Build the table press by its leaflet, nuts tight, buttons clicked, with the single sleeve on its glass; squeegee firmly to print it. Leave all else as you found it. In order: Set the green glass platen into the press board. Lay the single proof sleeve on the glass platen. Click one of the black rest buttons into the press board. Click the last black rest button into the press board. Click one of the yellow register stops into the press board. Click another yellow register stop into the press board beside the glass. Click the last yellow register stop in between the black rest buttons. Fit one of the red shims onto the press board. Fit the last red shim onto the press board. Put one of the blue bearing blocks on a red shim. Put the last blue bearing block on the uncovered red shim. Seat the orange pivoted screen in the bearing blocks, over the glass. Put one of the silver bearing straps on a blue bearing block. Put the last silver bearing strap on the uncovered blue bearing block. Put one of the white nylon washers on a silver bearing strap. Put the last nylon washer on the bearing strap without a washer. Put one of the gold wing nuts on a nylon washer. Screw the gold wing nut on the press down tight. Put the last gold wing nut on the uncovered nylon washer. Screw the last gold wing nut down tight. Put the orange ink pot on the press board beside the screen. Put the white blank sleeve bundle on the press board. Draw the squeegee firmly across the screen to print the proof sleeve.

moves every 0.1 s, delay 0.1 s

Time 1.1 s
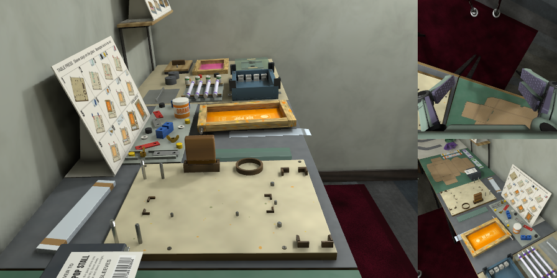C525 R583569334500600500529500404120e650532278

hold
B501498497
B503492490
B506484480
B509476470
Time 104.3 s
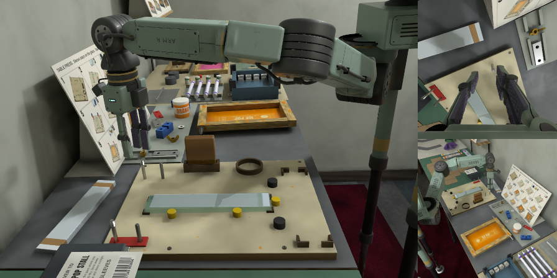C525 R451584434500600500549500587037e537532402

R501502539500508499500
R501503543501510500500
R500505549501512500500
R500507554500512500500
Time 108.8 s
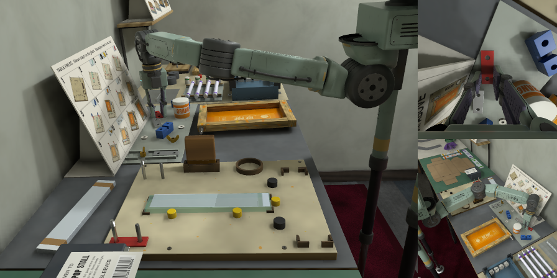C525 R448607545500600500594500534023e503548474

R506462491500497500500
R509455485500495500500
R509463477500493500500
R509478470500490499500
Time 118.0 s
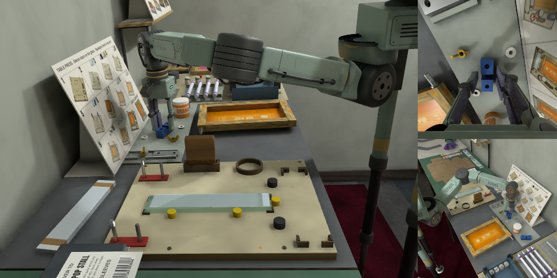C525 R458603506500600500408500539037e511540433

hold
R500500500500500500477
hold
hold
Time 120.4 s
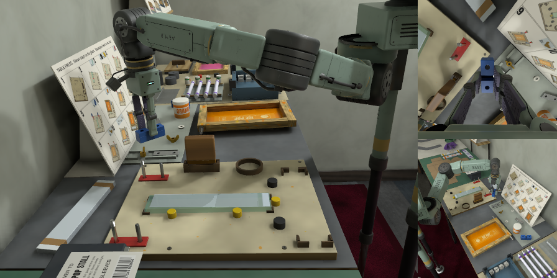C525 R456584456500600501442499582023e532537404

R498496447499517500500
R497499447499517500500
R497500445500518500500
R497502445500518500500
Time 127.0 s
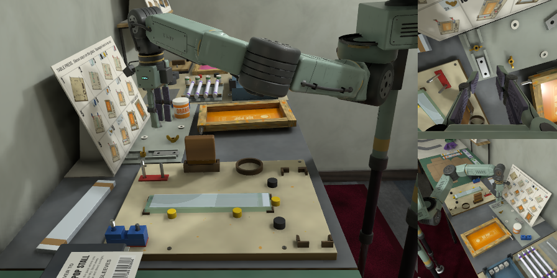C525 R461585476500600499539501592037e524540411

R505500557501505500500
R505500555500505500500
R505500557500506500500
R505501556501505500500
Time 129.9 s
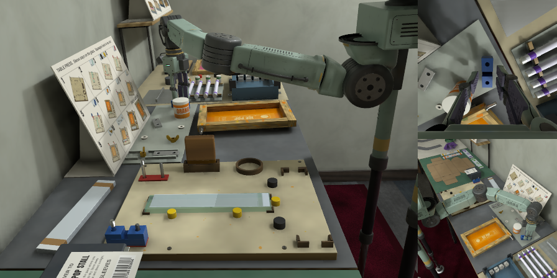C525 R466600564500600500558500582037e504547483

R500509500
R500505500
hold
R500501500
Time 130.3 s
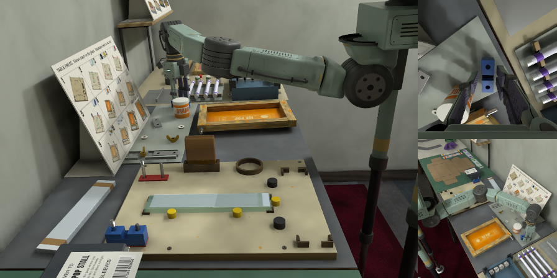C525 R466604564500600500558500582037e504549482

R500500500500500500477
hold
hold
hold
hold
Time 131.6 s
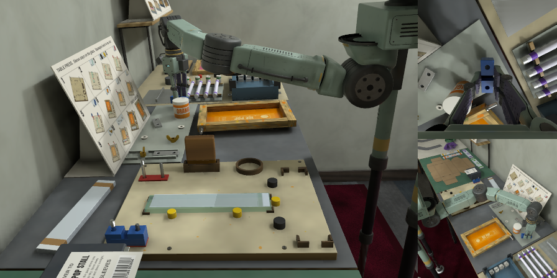C525 R466597564500600500558500582023e505546483

R498471474500497500500
R497482467500495499500
R496490460500494499500
R496495456500494499500
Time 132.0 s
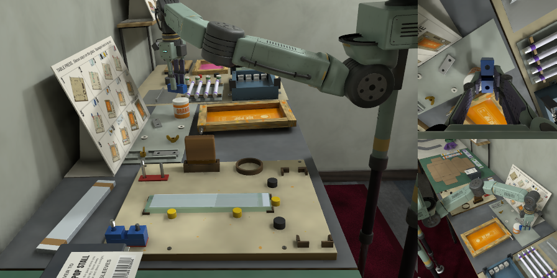C525 R465585554500600500554500584023e505539474

R496497451500493500500
R496497447499493500500
R496497445499493499500
R495499445500492499500
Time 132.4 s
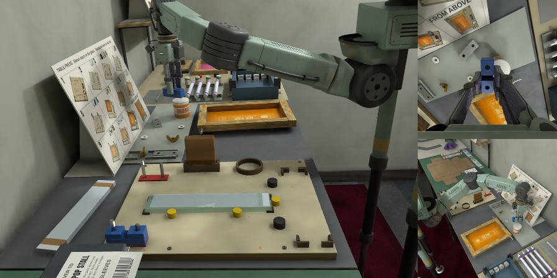C525 R464583533499600500545500589023e506537454

R495500445500492499500
R495501445499492499500
R495500445499493500500e514504459
R496500446500493500500
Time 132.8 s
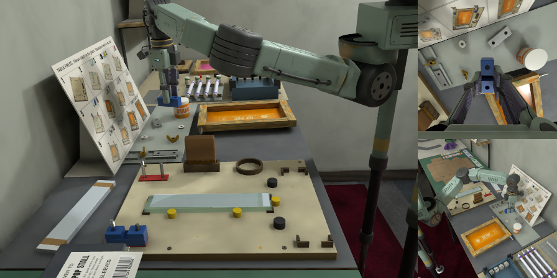C525 R463583509500600500535500594023e511537435

R496501445500492499500
R495501446499492499500
R495501445499493500500
R496501445500493500500
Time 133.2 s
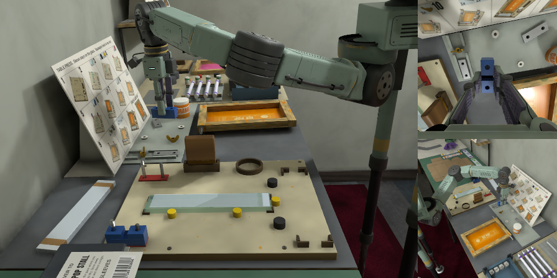C525 R462583486500600500524500597023e519538418

R496501445500492500500
R495501445499492500500
R495500446499493500500
R496501446500494500500
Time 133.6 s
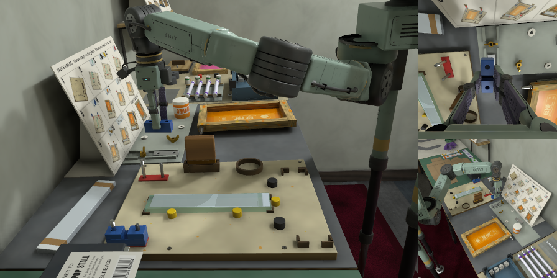C525 R461583465500600501514499599023e529539406

R496501447500496500500
R496500453
R497500464
R498501477
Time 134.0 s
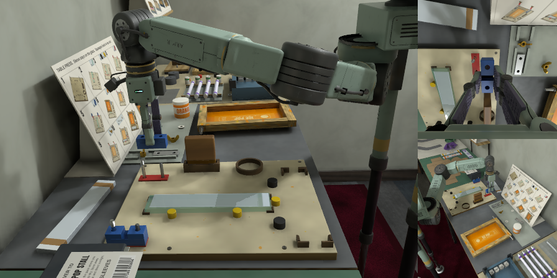C525 R459584440500600501507499600023e537541398

R499504489
R500507497
R500507501
R500504501
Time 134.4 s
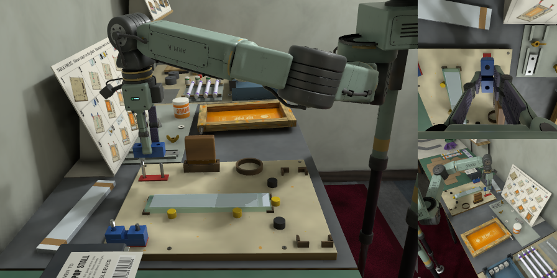C525 R459585434500600500507500600023e539542396

hold
hold
R499500500
hold
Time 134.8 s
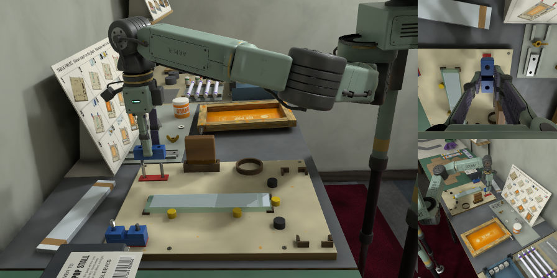C525 R459586434500600500507500600023e539543396

hold
hold
R501505500
R501509499
R500507499
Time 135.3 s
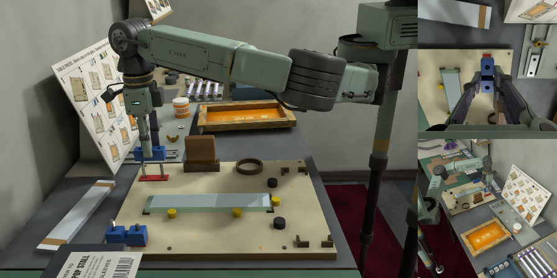C525 R459588434500600500507500600023e539543395

hold
hold
hold
R500509500
R500518501
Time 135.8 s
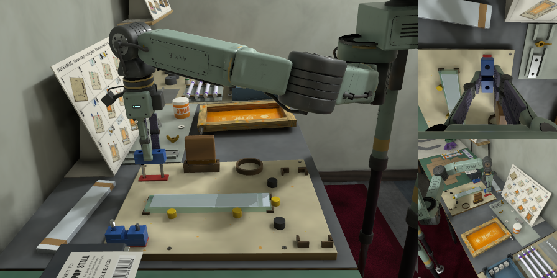C525 R459589434500600500507500600023e539544395

R500522501
R500519500
R500515500
R500510500
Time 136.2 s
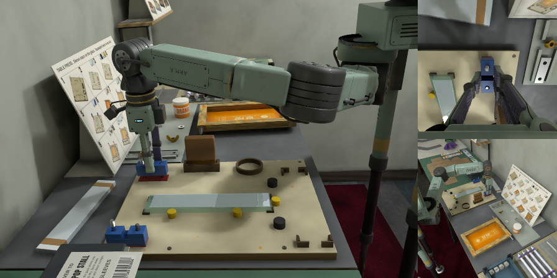C525 R459598434500600500507500600023e539548394

R500504500
hold
hold
R500501500500499500510
hold
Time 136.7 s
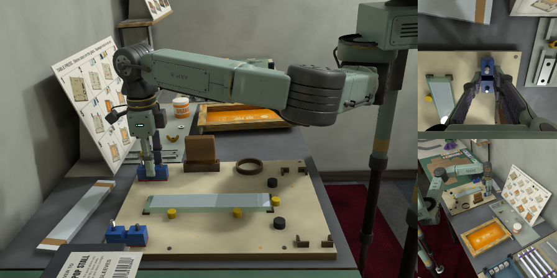C525 R459600434500600500507500600023e539549394

R500500500500500500500
hold
hold
hold
R500492500
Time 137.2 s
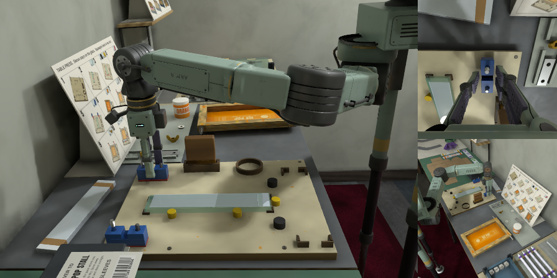C525 R459600434500600500507500600034e539549394

R500477500
R503464504
R509461509
R517466518500500500506
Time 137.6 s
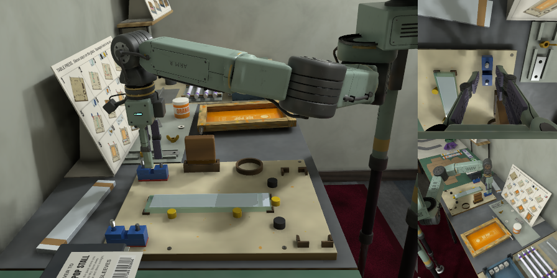C525 R459591434500600500507500600034e539544395

R527473528e505487501
R532479534500499499500
R532484534
R530490532
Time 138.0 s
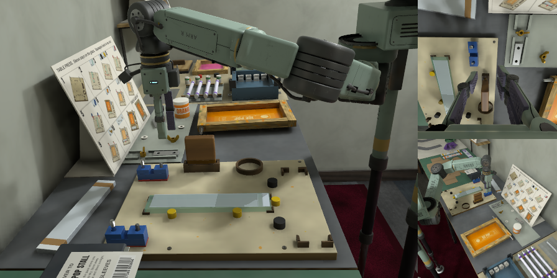C525 R469579445500600500506500600040e542538395

R528497530
R529505532
R533512536501499500500
R535515538
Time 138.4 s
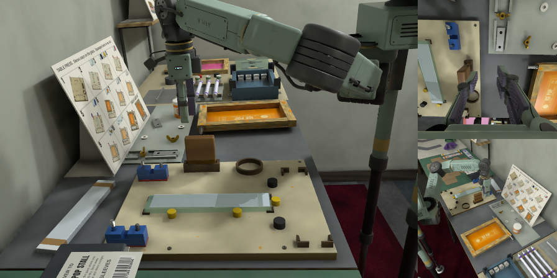C525 R482577459500600500506500600040e543534396

R537516539500499499500
R535516539
R536517540
R536516539501499500500e481507512
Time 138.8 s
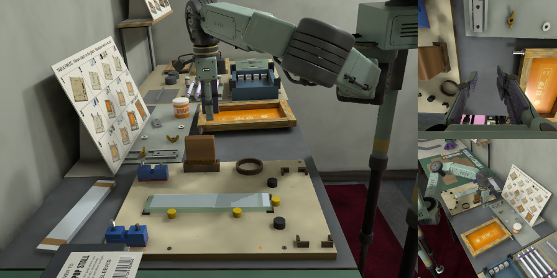C525 R495583474500600499504501600040e541532399

R537516539e475514515
R535516538e476507519
R534515537501500499500e477501524
R529513531e476508523
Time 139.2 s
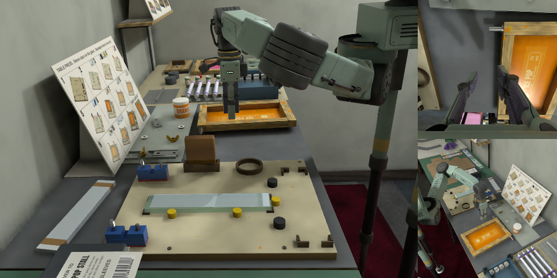C525 R511591493499600500503500600040e532534405

R520509522e480512517
R511507512501499499500e488510510
R505507505
R501507501
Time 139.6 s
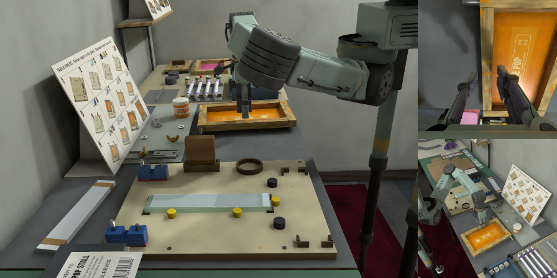C525 R520595503500600500503500600040e523537413

R500506500
hold
R499501500
hold
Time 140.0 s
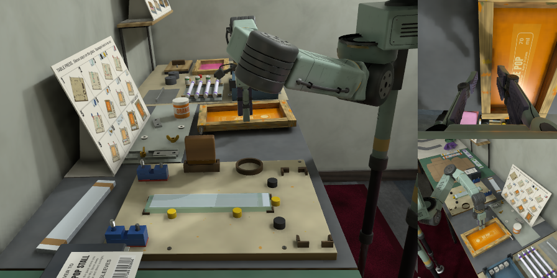C525 R521597504500600500502500600040e523538413

hold
hold
R495507499
R491514498
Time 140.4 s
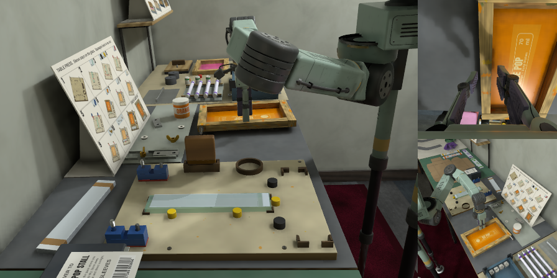C525 R520598504500600500503500600040e523538413

R493515498
R497512499
R500508500
R500504500
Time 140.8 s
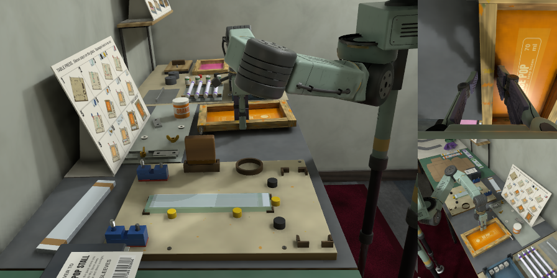C525 R518603503501600500502500600040e522541412

hold
hold
R500500500500501500475
hold
hold
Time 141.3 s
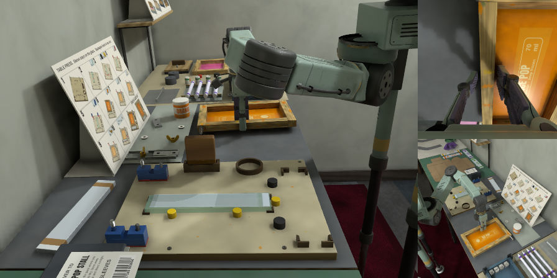C525 R518604503500600500503500600039e522542412

hold
hold
hold
hold
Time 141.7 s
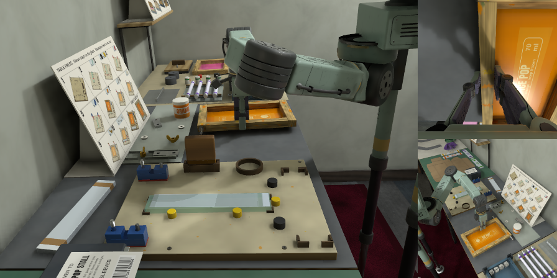C525 R518604503500600500503500600025e522542412

hold
R500497499
R498484492
R496469484
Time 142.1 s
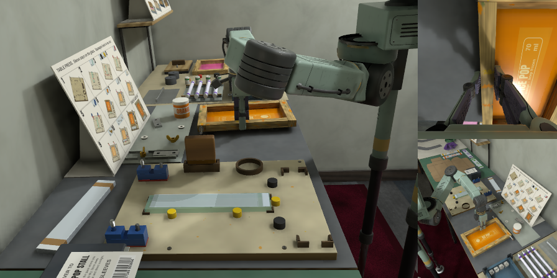C525 R518604503500600500503500600025e522541412

R494459475
R492459469e524495477
R489468461500500500500e526504472
R487478454
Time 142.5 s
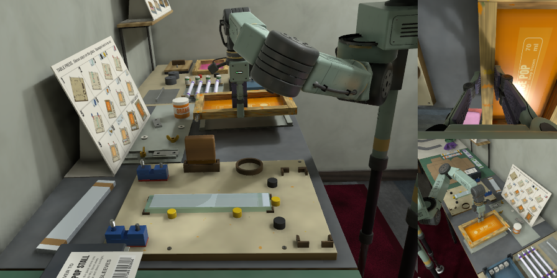C525 R516589493500600500504500600024e531538404

R487483450e538502469
R486484448499500500500e543494471
R487485450e540494477
R487485450e542492480
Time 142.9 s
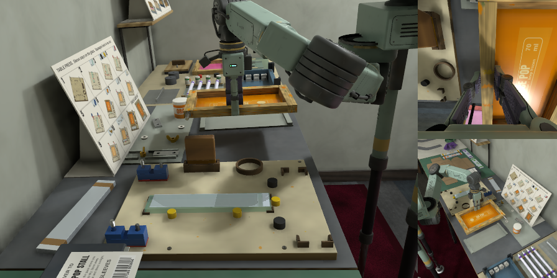C525 R511581472500600499505501600024e547539392

R486486448e539495483
R486487448500500500500e536494487
R486491448e534493490
R486495448499500501500e528501490
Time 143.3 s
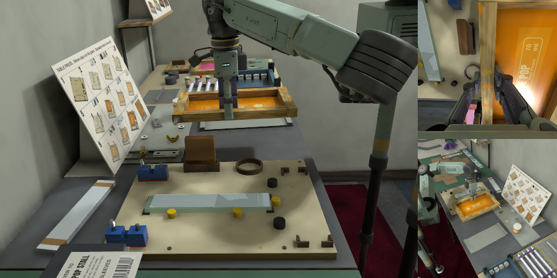C525 R506575450501600499505501600024e563537385

R486497448e522506491
R486499450500500500500e522496496
R488499455e519493498
R491498464
